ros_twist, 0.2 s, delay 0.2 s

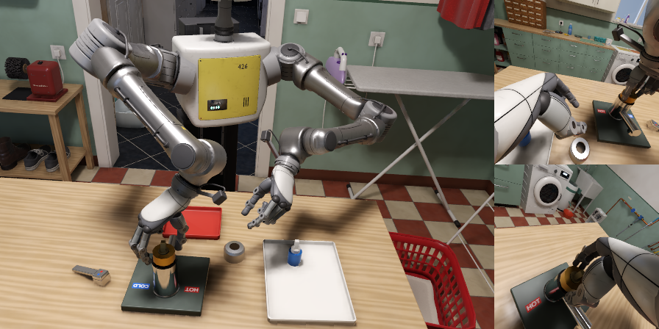R 668 -347 136, 0 1 -100, 11 -99 -1, 56, tips 13 15 134, 25 87 135, 6 87 135, -11 43 70. L 636 -129 152, -6 -70 -71, -100 8 0, 20, tips 14 -25 134, 16 -76 136, 7 -47 80, -11 -43 71. Base. Camera 1333 -453 773, -78 35 -52, 37 93 6

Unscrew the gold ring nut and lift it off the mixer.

right_twist: {linear: {x: 0.007, y: 0.003, z: 0.001}, angular: {x: 0.00, y: -0.02, z: -2.06}}
right_gripper: {position: 0.056}
right_thumb: {thumb_x: 0.000, thumb_y: 0.000, thumb_z: 0.000}
right_index: {index_x: 0.000, index_y: 0.000, index_z: 0.000}
right_middle: {middle_x: 0.000, middle_y: 0.000, middle_z: 0.000}
right_ring: {ring_x: 0.000, ring_y: 0.000, ring_z: 0.000}
left_twist: {linear: {x: 0.000, y: 0.000, z: 0.000}, angular: {x: 0.00, y: 0.00, z: 0.00}}
left_gripper: {position: 0.020}
left_thumb: {thumb_x: 0.000, thumb_y: 0.000, thumb_z: 0.000}
left_index: {index_x: 0.000, index_y: 0.000, index_z: 0.000}
left_middle: {middle_x: 0.000, middle_y: 0.000, middle_z: 0.000}
left_ring: {ring_x: 0.000, ring_y: 0.000, ring_z: 0.000}
cmd_vel: {linear: {x: 0.000, y: 0.000}, angular: {z: 0.00}}
